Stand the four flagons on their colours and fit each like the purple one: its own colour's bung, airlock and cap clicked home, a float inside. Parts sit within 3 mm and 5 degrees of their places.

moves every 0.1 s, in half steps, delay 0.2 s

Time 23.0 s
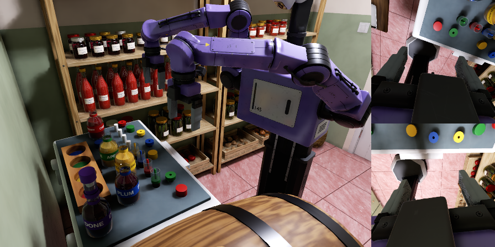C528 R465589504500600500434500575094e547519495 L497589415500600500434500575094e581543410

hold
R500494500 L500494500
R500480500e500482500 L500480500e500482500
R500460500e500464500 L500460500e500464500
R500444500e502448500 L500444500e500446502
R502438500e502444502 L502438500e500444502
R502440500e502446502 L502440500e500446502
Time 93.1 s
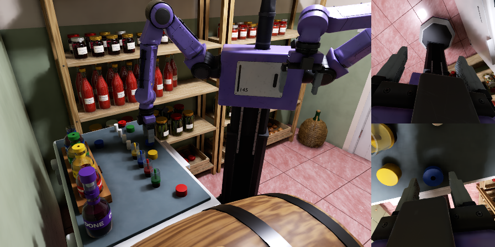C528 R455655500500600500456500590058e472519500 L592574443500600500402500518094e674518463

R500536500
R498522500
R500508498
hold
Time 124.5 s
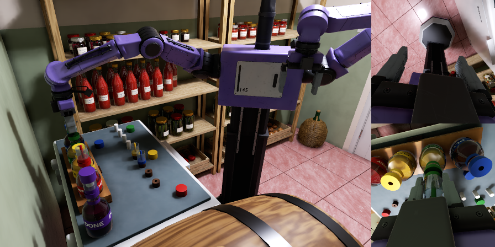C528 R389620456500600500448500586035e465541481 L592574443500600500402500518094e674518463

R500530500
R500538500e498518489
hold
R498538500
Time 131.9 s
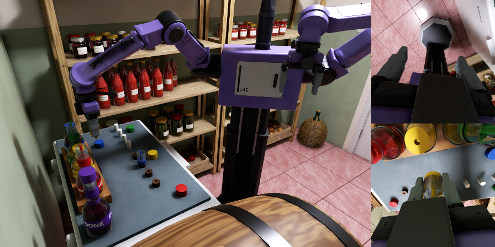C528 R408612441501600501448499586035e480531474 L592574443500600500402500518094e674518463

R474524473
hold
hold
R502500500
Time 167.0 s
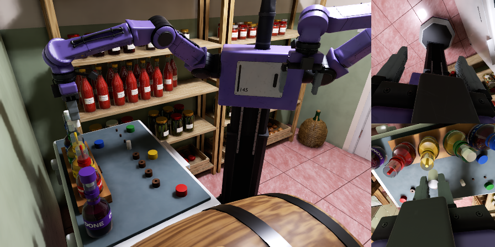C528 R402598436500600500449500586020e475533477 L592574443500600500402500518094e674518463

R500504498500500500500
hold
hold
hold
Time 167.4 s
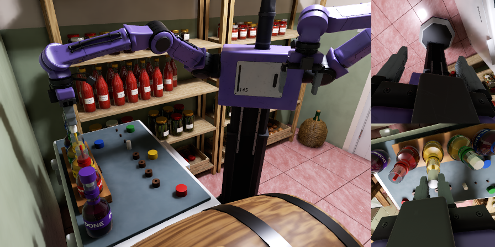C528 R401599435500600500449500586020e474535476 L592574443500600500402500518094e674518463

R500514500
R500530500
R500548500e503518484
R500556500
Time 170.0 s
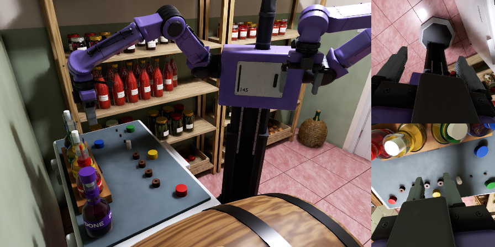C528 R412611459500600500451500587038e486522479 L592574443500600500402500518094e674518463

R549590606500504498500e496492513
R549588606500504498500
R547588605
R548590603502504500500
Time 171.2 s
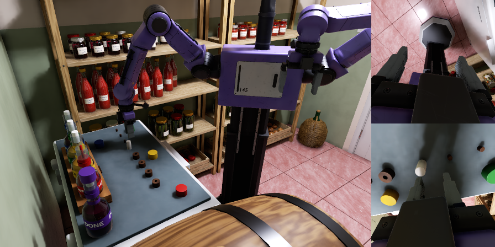C528 R432651502500600500456500590038e472522493 L592574444500600500402500518094e674518463

hold
hold
B508500500
B518500500
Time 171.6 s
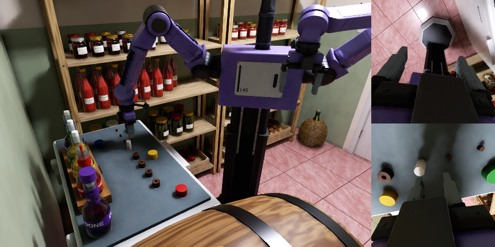C528 R432651502500600500456500590038e472523493 L592574443500600500402500518094e674518463

B524500499
B518500499
hold
hold
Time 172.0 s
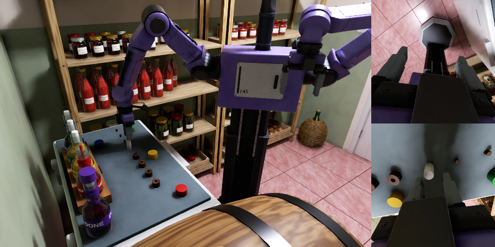C528 R431651494500600500456500590038e471523486 L591575435500600500402500518094e673518456

hold
hold
hold
hold
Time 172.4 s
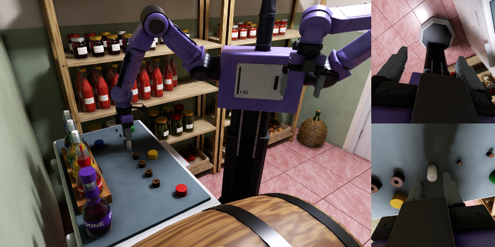C528 R431650496500600500456500590038e471523486 L591574438500600499402500518094e672518456

hold
hold
hold
R501508504
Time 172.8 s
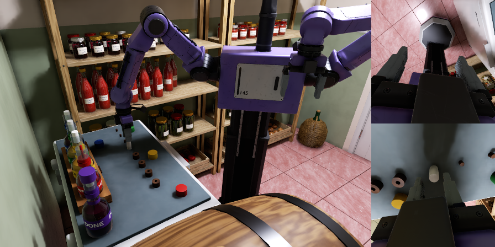C528 R431651494500600500456500590038e471523485 L591574436500600500402500518094e672518456

R502520502
R500530500
R500530500500500500491
R500524502
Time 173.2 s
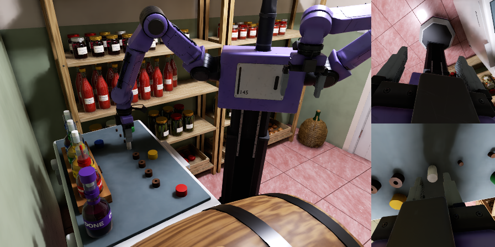C528 R431653495500600500456500590038e469524486 L591574436500600500402500518094e672518456

R502516502
hold
hold
hold
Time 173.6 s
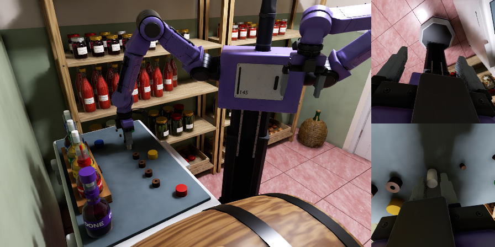C528 R431657495500600500456500590029e467526487 L591574436500600500402500518094e672518456

R500500500500500500488
hold
hold
hold
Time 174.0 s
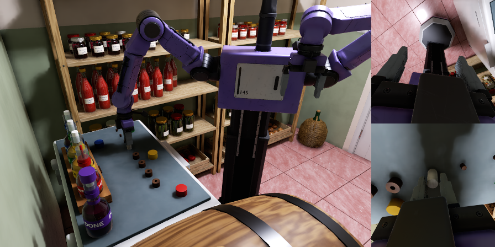C528 R431657495500600500456500590020e466526487 L591574436500600500402500518094e672518456

R500496500
R500474498500500500495
R499448492
R493418468
R490404440500498500500
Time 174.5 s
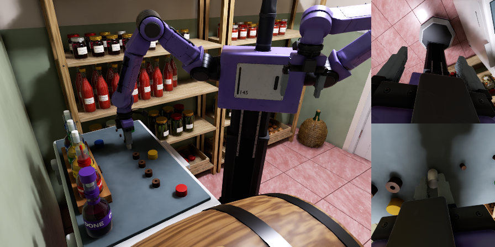C528 R431655495500600500456500590020e469524486 L591574436500600500402500518094e672518456

R482400412
R479408395500496500500
R476414387e567490452
R475416384500496500500
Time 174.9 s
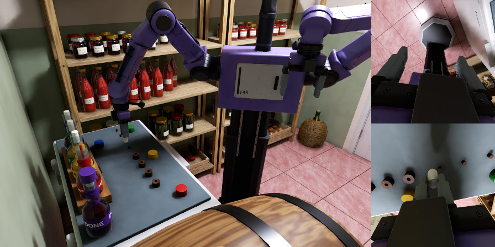C528 R428637483500600500455500589020e482518479 L591574436500600500402500518094e672518456

R477416385498496500500
R477416385498496500500
R479416385498496500500
R477416385500496500500
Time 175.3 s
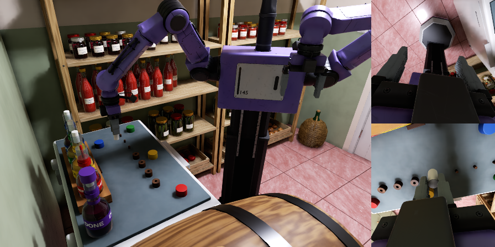C528 R425625466500600500453500588020e491517473 L591574436500600500402500518094e672518456

R477416385500496500500e508514477
R475416384e498520477
R475416384500496500500e487524480
R475418382e474530484
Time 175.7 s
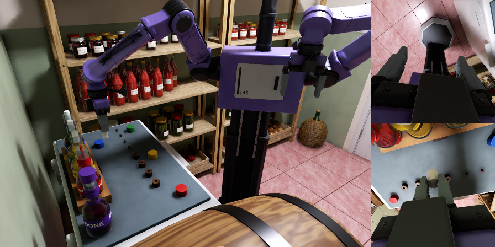C528 R421611446500600500451500587020e492519469 L591574436500600500402500518094e672518456

R475426380498496500500e463540480
R475440380498496500500
R480478403
R485514433
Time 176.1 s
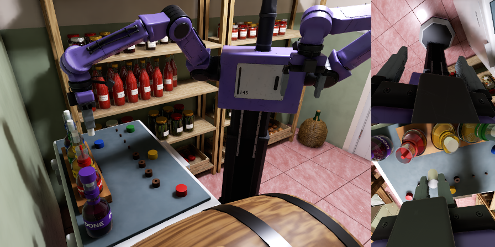C528 R417597426500600500450500586020e487526466 L591574436500600500402500518094e673518456

R491528466
hold
hold
hold
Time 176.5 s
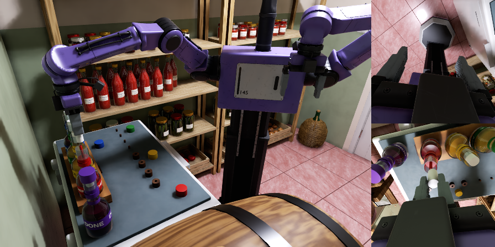C528 R414598415500600500449500586020e482532463 L591574436500600500402500518094e672518456

R502500500
R500504500
R500518500
R502534500
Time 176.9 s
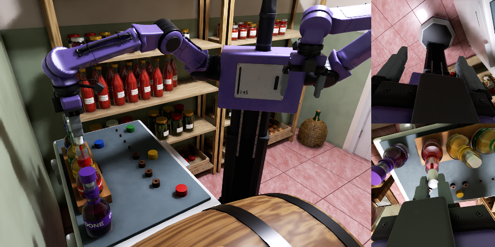C528 R414598415500600500449500586020e482532463 L591574436500600500402500518094e672518456

R502550500
R502556500
R500548500
R500532500
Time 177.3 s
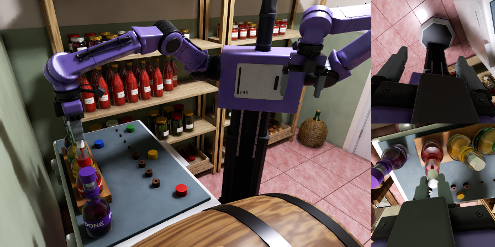C528 R414605415500600500449500586020e482534462 L591574436500600500402500518094e672518456

R500514500
hold
hold
hold
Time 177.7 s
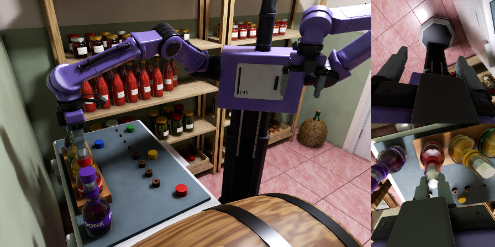C528 R414609415500600500449500586020e482535461 L591574436500600500402500518094e672518456

hold
R500500500500500500518
hold
hold
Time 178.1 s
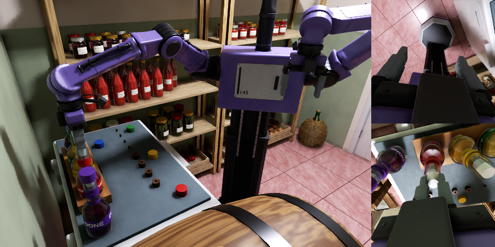C528 R414609415500600500449500586029e482535461 L591574436500600500402500518094e672518456

hold
R500496500
R504478501
R512458502500498500505
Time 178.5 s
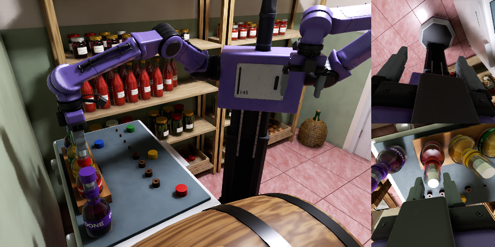C528 R414609415500600500449500586038e482535461 L591574436500600500402500518094e672518456

R546456504500496500500
R582470506500492500503e577444503
R610506508500490500500e598446496
R618538508500488500500
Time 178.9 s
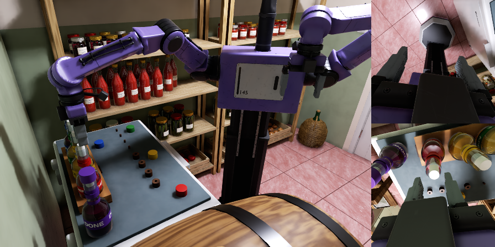C528 R422603415500600499446501584046e488529462 L590574436500600500402500518094e672518456

R618564510500488500500
R614576509502488500504
R610580510502490500500
R610580508500490498500e571500489
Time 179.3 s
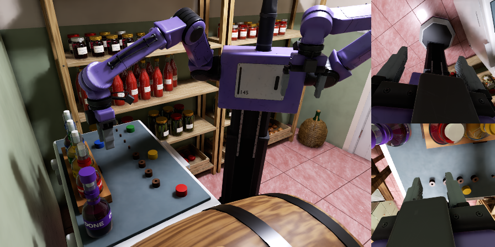C528 R440611416499600499441500581050e503523461 L591574436500600500402500518094e672518456

R612580509500490498500e566504491
R612580509500490498504e560506492
R612580509500490500500e543498499
R610580508500490500500e526494504
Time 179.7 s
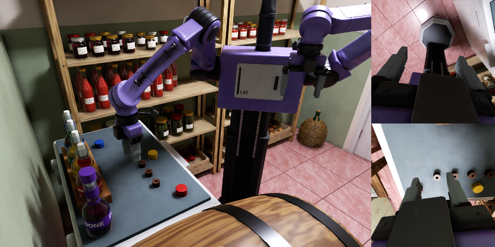C528 R461627418500600500436500577054e515524459 L591574436500600500402500518094e672518456

R610580508500488500500e509492506
R610580508500488498504e508502499
R610580508500490498500e507508495
R606580508500490500500e512518486
